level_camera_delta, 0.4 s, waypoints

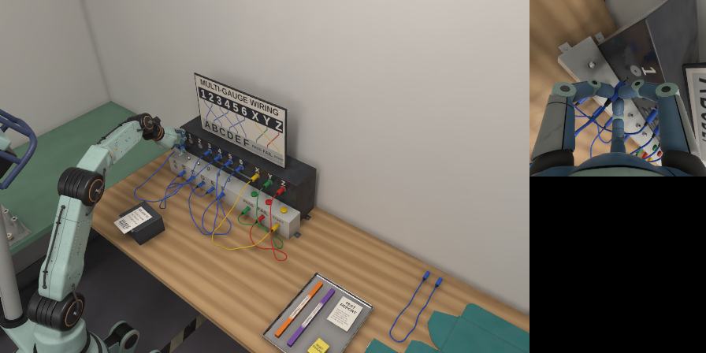R -361 1028 1409, 41 76 50, 91 -32 -25, 9, tips 0 -14 132, 9 5 131, -11 7 132. Base. Camera 1186, -2 65 76, 100 3 0

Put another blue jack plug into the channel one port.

R502500504501502500491t500509494i501500501m507490492
